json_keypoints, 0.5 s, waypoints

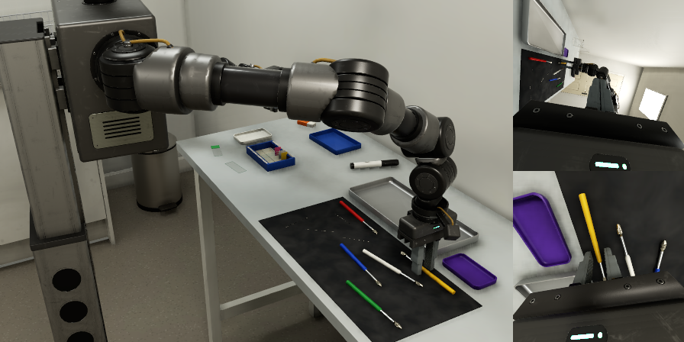R 588 -421 13, 0 0 -100, -99 -15 0, 22. L 519 62 229, 43 -90 0, 0 0 100, 0. Camera -36 -1265 751, 27 85 -45, 95 -32 -3
{"right": {"points": [587.5, -421.0, 132.8, 608.6, -418.1, 12.8, 566.8, -424.2, 12.7]}, "left": {"points": [467.3, 170.0, 228.8, 519.1, 61.8, 239.1, 519.1, 61.8, 219.1]}}

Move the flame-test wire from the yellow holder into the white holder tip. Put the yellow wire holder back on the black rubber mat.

{"right": {"points": [583.0, -420.3, 177.8, 604.2, -421.8, 57.7, 561.4, -417.9, 57.8]}, "left": {"points": [467.2, 169.3, 228.7, 518.9, 61.1, 239.1, 518.9, 61.0, 219.1]}}
